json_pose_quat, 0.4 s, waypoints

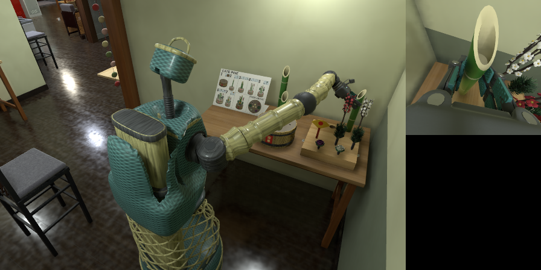R 1037 -612 205, 11 -81 -57, -99 -14 0, 37. Base. Camera -629 -738 1020, 62 51 -59, 61 -79 -3
{"arm": {"position": [1.037, -0.612, 0.205], "rotation": [0.304, 0.668, -0.583, 0.348], "gripper": 0.037}, "base": [0.000, 0.000, 0.000]}

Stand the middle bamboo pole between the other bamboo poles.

{"arm": {"position": [1.037, -0.610, 0.204], "gripper": 0.026}}
